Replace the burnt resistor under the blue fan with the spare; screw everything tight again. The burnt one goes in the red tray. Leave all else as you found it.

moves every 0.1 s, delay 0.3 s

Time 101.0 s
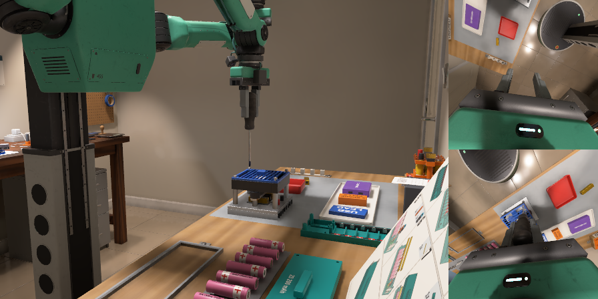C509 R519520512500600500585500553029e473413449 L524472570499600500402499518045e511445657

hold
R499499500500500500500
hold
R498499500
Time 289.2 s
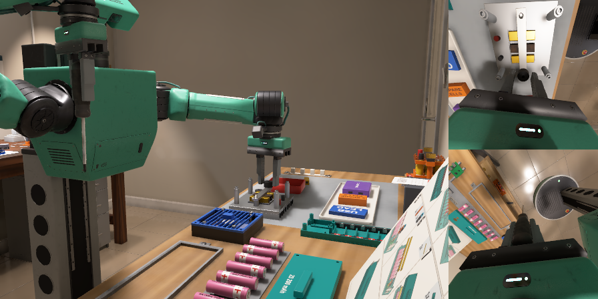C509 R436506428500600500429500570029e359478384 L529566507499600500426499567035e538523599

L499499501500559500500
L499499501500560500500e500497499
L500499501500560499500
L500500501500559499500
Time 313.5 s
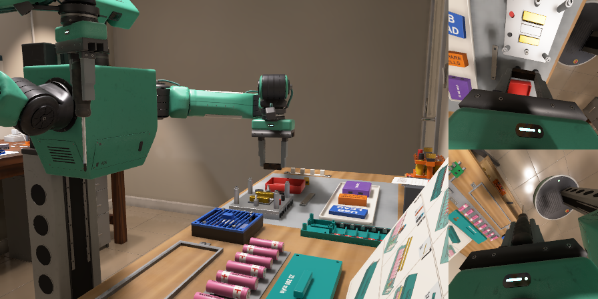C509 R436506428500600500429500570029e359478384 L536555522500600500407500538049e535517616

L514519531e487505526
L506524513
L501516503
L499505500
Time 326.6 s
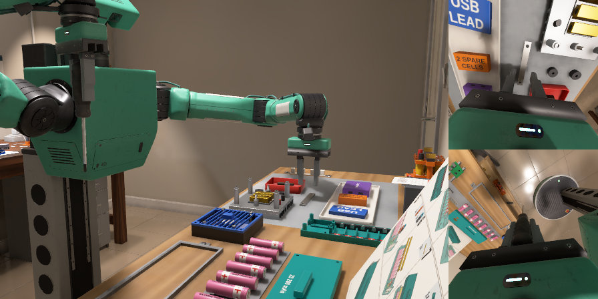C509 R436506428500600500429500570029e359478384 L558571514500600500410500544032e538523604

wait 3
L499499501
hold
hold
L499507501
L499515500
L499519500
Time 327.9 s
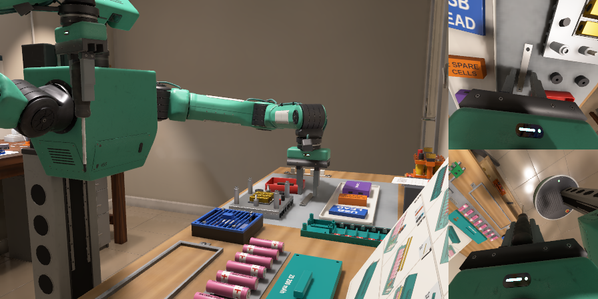C509 R436506428500600500429500570029e359478384 L558576513500600500410500543032e537526604

L500499501500500500468
L500499501
hold
hold
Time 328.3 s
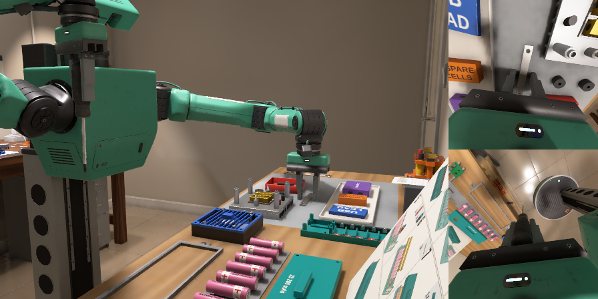C509 R436506428500600500429500570029e359478384 L558579513500600500410500543032e537527604

hold
hold
L499486501
L499472501
L499457501
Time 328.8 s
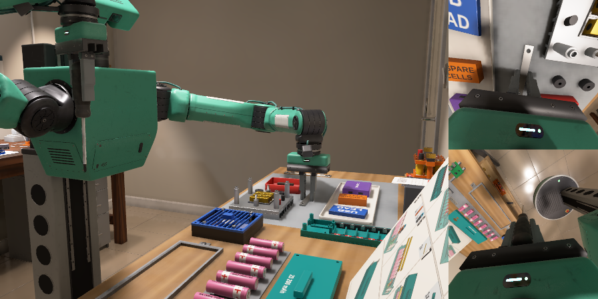C509 R436506428500600500429500570029e359478384 L558579513500600500410500543015e537527604

L496451499e503477497
L481457491
L464471482500499500500
L454485476500498500500
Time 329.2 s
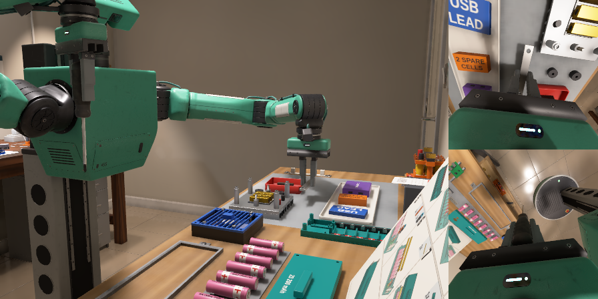C509 R436506428500600500429500570029e359478384 L558566513500600500410500543015e538523604

L449495474500498501500
L449501474
L454504477499499500500e501503474
L467510484499499500500e500504481
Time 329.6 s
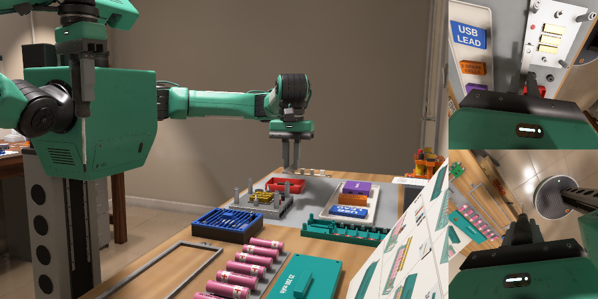C509 R436506428500600500429500570029e359478384 L542555505501600500409500542015e539517598

L482516492
L493512498
hold
hold
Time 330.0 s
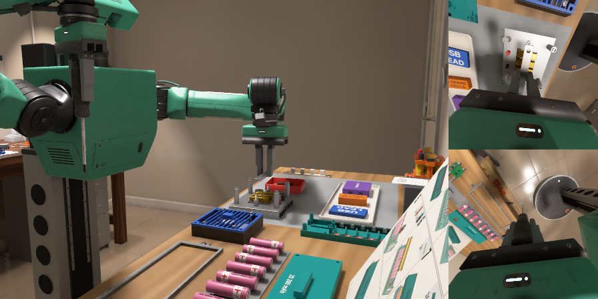C509 R436506428500600500429500570029e359478384 L525559496501600500409501540015e540518587

hold
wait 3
L500508501500499500500
L500515501
L500514501500499500500
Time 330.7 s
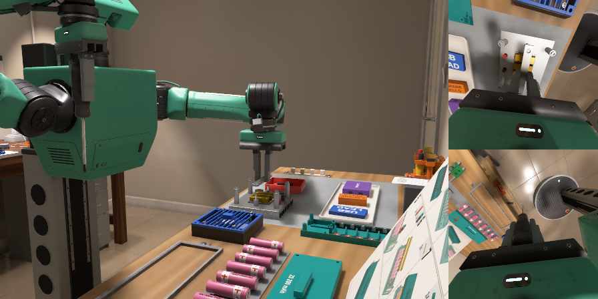C509 R436506428500600500429500570029e359478384 L524561495500600500409500540015e539520586

L500508502
L499506502
L499507501
L500507501
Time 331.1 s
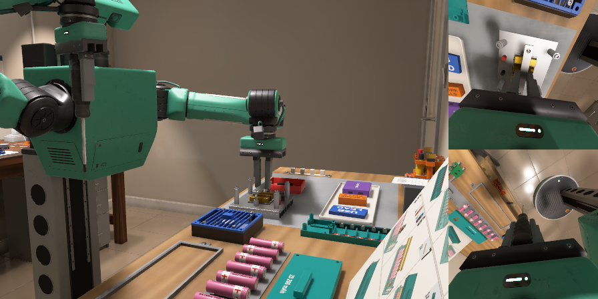C509 R436506428500600500429500570029e359478384 L524566495500600500408500539015e539523587

L500505501
L500502501
hold
hold
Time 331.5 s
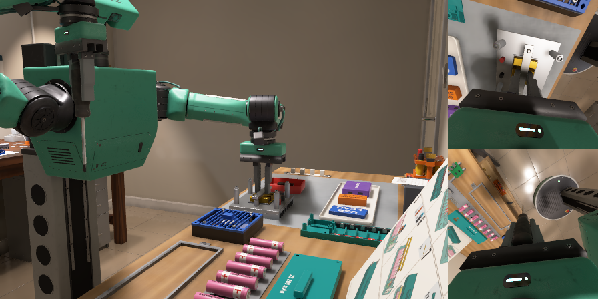C509 R436506428500600500429500570029e359478384 L524569495500600500408500539015e539524587

L500500501500500500513
hold
hold
hold
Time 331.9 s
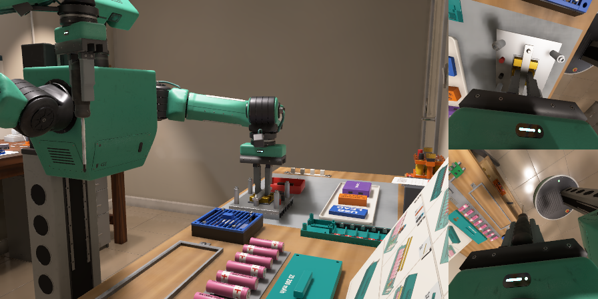C509 R436506428500600500429500570029e359478384 L524570495500600500408500539017e539525587

L499498502
L499486501
L499472504500499500510
L500466519500493500500
L500468537500485500500
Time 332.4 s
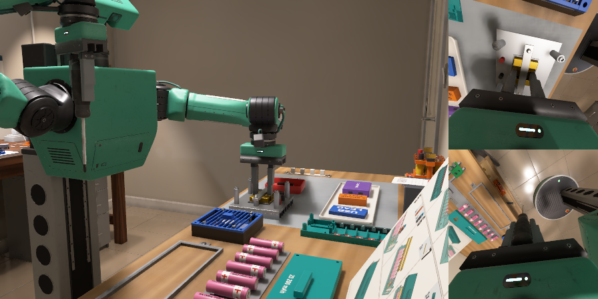C509 R436506428500600500429500570029e359478384 L524569496500600500408500539028e539525587

L501480554499479500500e496490550
L501495562500475500500e492495562
L501514557500477501500
L501528544500482501500
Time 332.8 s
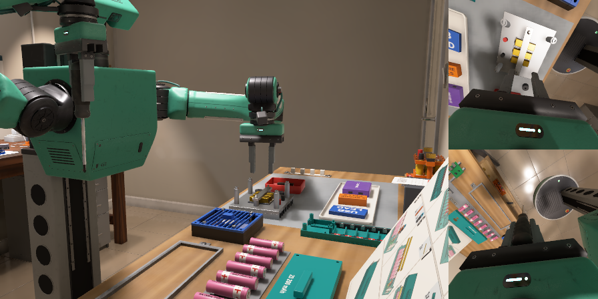C509 R436506428500600500429500570029e359478384 L525555509500600500402500520038e539518600

L500533526501489500500
L499531509
L499519501
hold
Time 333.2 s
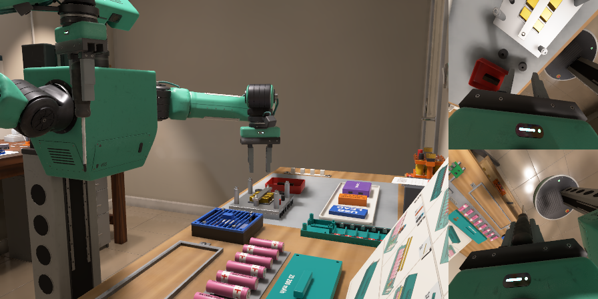C509 R436505428500600500429500571029e359478384 L525563528500600499400500494038e534521618

hold
hold
hold
hold
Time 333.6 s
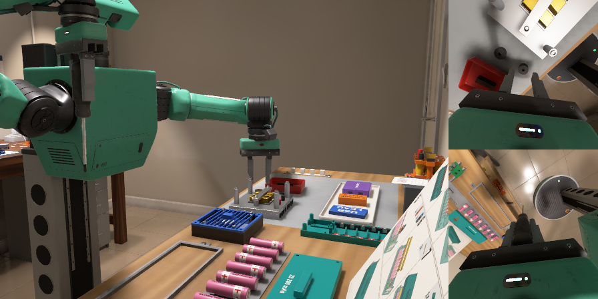C509 R436506428500600500429500570029e359478384 L525570528500600500400500493038e533524621

hold
L500507501
L500515501
L499518501
L499516500
L499510501
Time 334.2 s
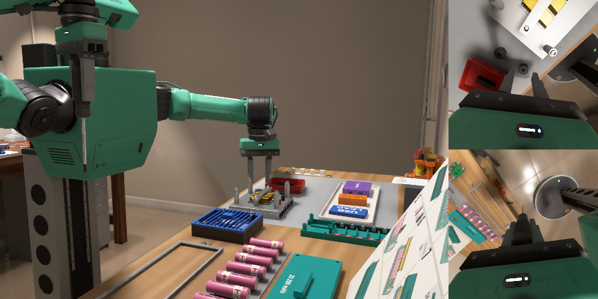C509 R436506428500600500429500570029e359478384 L525571528500600500400500493038e533525621

hold
L500499501499500500500
L500499500499500500462
hold
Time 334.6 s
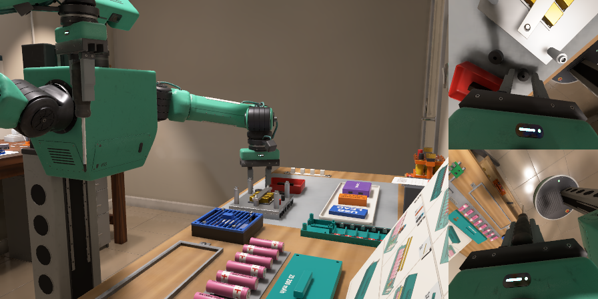C509 R436506428500600500429500570029e359478384 L525578528500600500400500493038e532528621

hold
L499499501
hold
hold
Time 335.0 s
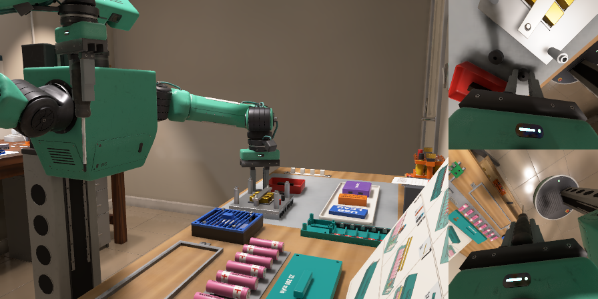C509 R436506428500600500429500570029e359478384 L525578528500600500400500493023e532528621

L499484500
L499468500
L499453497500497500500
L498447490500491500500e509474484
L495462470500476501500
L492482450500460501500
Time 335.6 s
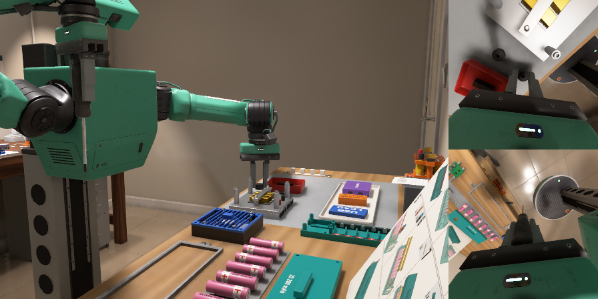C509 R436506428500600500429500570029e359478384 L525569528500600499400500492023e534523620

L492494438501452500500
L491499437500450500500
L491500443499453500500
L492500451499458500500
